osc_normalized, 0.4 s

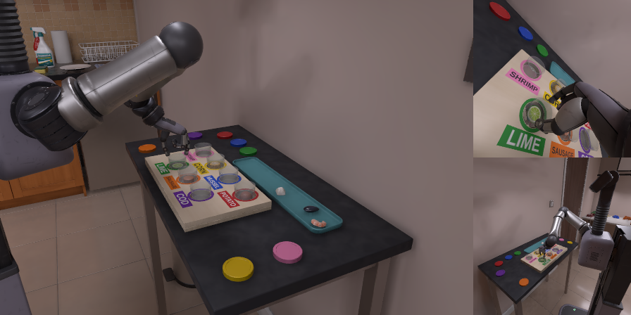R 406 -42 929, 1 0 -100, 83 -56 0, 25, tips 13 13 104, 13 65 106, 5 36 62, -8 34 55. Base. Camera -124 -900 1336, 61 69 -40, 74 -67 -2

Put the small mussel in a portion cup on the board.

[0.088, -0.337, 0.050, -0.004, 0.007, -0.338, 0.65, 0.000, 0.032, -0.003, 0.003, -0.050, -0.009, 0.000, 0.000, 0.000, 0.000, 0.000, 0.000, 0.000, 0.000, 0.000]
